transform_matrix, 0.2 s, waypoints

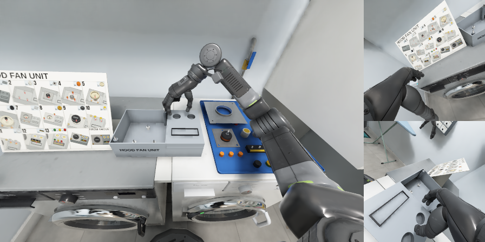R 517 -167 141, 1 0 -100, 9 100 0, 60, tips 15 9 124, 23 85 125, 6 84 125, -10 40 66, -21 39 59. L 331 421 204, 0 0 -100, -100 9 0, 96, tips 15 12 123, 21 -106 124, 4 -106 125, -13 -107 122, -28 -104 102. Base. Head -20 35. Camera 143 -29 444, 69 -28 -67, -34 -94 5
right matrix: -0.996 0.092 0.008 0.517 0.092 0.996 0.003 -0.167 -0.008 0.004 -1.000 0.141; gripper: 0.060; thumb: 0.015 0.009 0.124; index: 0.023 0.085 0.125; middle: 0.006 0.084 0.125; ring: -0.010 0.040 0.066; little: -0.021 0.039 0.059
left matrix: -0.091 -0.996 0.000 0.331 -0.996 0.091 -0.002 0.421 0.002 0.000 -1.000 0.204; gripper: 0.096; thumb: 0.015 0.012 0.123; index: 0.021 -0.106 0.124; middle: 0.004 -0.106 0.125; ring: -0.013 -0.107 0.122; little: -0.028 -0.104 0.102
base: 0.000 0.000 0.000
head: -0.350 0.610

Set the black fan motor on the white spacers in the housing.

right matrix: -0.949 0.314 0.000 0.468 0.314 0.949 0.001 -0.262 0.000 0.001 -1.000 0.130; middle: 0.006 0.085 0.125; ring: -0.010 0.041 0.065
left matrix: -0.084 -0.996 0.004 0.332 -0.996 0.084 -0.005 0.422 0.004 -0.004 -1.000 0.204
head: -0.341 0.611
